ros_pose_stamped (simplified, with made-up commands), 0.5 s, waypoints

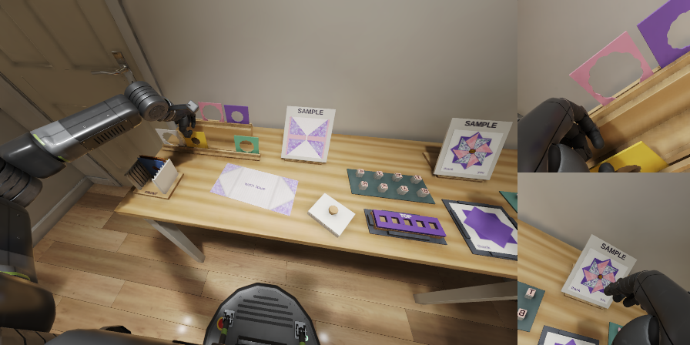R 423 -532 267, 0 0 -100, 95 -30 0, 96, tips 15 -12 123, 21 106 124, 4 106 125, -13 107 122, -28 104 102. L 625 329 96, 11 1 -99, -99 -6 -11, 8, tips 17 -30 106, 18 -63 108, 7 -43 74, -10 -40 66, -21 -39 59. Base. Camera 134 10 492, 63 9 -77, 13 -99 -2
right_pose: {position: {x: 0.4228, y: -0.5316, z: 0.2668}, orientation: {x: -0.805, y: -0.593, z: -0.001, w: 0.000}}
right_gripper: {position: 0.0960}
right_thumb: {thumb_x: 0.0150, thumb_y: -0.0121, thumb_z: 0.1231}
right_index: {index_x: 0.0211, index_y: 0.1056, index_z: 0.1242}
right_middle: {middle_x: 0.0040, middle_y: 0.1063, middle_z: 0.1253}
right_ring: {ring_x: -0.0125, ring_y: 0.1067, ring_z: 0.1216}
right_little: {little_x: -0.0281, little_y: 0.1044, little_z: 0.1022}
left_pose: {position: {x: 0.6252, y: 0.3287, z: 0.0962}, orientation: {x: -0.726, y: 0.686, z: -0.036, w: 0.040}}
left_gripper: {position: 0.0079}
left_thumb: {thumb_x: 0.0174, thumb_y: -0.0304, thumb_z: 0.1063}
left_index: {index_x: 0.0178, index_y: -0.0630, index_z: 0.1075}
left_middle: {middle_x: 0.0066, middle_y: -0.0434, middle_z: 0.0744}
left_ring: {ring_x: -0.0097, ring_y: -0.0399, ring_z: 0.0660}
left_little: {little_x: -0.0210, little_y: -0.0388, little_z: 0.0593}
base: {forward: 0.0000, left: 0.0000, turn_left: 0.000}

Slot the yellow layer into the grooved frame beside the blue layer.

right_pose: {position: {x: 0.4228, y: -0.5316, z: 0.2666}, orientation: {x: -0.805, y: -0.593, z: -0.001, w: 0.000}}
right_thumb: {thumb_x: 0.0149, thumb_y: -0.0120, thumb_z: 0.1231}
left_pose: {position: {x: 0.6247, y: 0.3281, z: 0.0854}, orientation: {x: -0.723, y: 0.689, z: -0.036, w: 0.040}}
left_gripper: {position: 0.0000}
left_thumb: {thumb_x: 0.0175, thumb_y: -0.0359, thumb_z: 0.1063}
left_index: {index_x: 0.0192, index_y: -0.0544, index_z: 0.1076}
left_middle: {middle_x: 0.0066, middle_y: -0.0434, middle_z: 0.0745}
left_ring: {ring_x: -0.0098, ring_y: -0.0405, ring_z: 0.0655}
left_little: {little_x: -0.0207, little_y: -0.0388, little_z: 0.0593}
base: {forward: -0.0001, left: -0.0001, turn_left: 0.000}
